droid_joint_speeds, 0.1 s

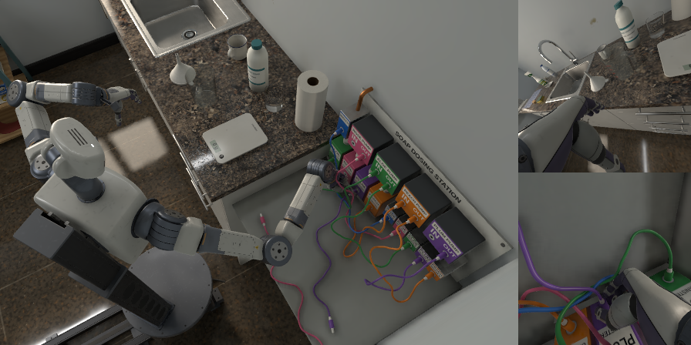R joints 35 55 -21 75 32 -77 -84, 574 -643 45, 18 -88 -43, 36 47 -81, 6, tips 15 32 124, 16 62 125, 6 44 70, -10 41 61, -22 40 56. L joints 93 60 -60 140 79 -102 75, 401 199 272, 0 0 -100, -100 0 0, 96, tips 15 12 123, 21 -106 124, 4 -106 125, -13 -107 122, -28 -104 102. Torso joints 633. Base. Camera -153 -688 1375, 42 26 -87, 47 -88 -4

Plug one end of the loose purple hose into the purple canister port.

[-0.54, 0.31, 0.18, 0.49, 0.23, 0.40, -0.09, 0.87, 0.000, 0.000, 0.000, -0.003, 0.010, -0.002, -0.003, -0.001, 0.009, 0.001, -0.001, 0.011, 0.002, -0.003, 0.016, 0.00, 0.00, 0.00, 0.00, 0.00, 0.00, 0.00, 0.00, 0.000, 0.000, 0.000, 0.000, 0.000, 0.000, 0.000, 0.000, 0.000, 0.000, 0.000, 0.000, 0.000, 0.000, 0.000, 0.000, 0.000, 0.000, 0.00]
